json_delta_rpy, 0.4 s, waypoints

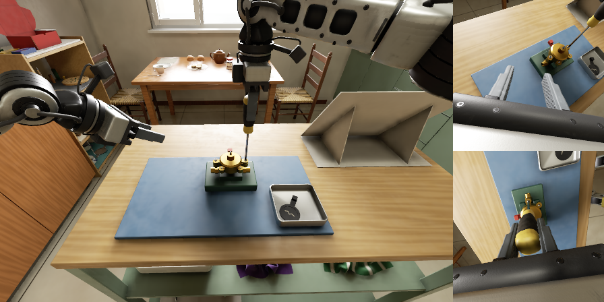R 526 -106 257, 0 0 -100, -100 6 0, 29. L 503 132 226, 50 -55 -67, -73 -68 0, 48. Base. Head -6 40. Camera 124 -8 478, 76 -8 -65, -10 -100 0

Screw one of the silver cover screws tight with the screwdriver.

{"right": {"position": {"x": -0.3, "y": 0.0, "z": 4.2}, "rotation": {"roll": 0.0, "pitch": 0.1, "yaw": 30.6}, "grip": 0.17}, "left": {"position": {"x": 0.3, "y": 0.1, "z": -0.4}}, "head": {"pan": -0.1, "tilt": 0.0}}
